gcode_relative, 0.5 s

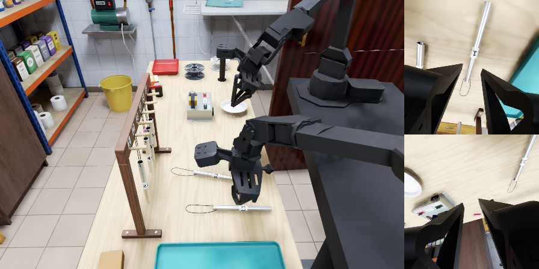R 414 -178 151, 43 1 -90, 0 100 1, 24. L 390 88 51, 13 0 -99, -7 100 -1, 30. Camera 420 500 545, 10 -79 -61, -99 -12 -1

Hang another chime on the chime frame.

T1 G91 G1 X0.0 Y0.0 Z0.0 A0.0 B0.0 C0.0 S23.8
T2 G91 G1 X-0.5 Y1.5 Z-36.7 A-0.2 B7.1 C0.8 S23.1
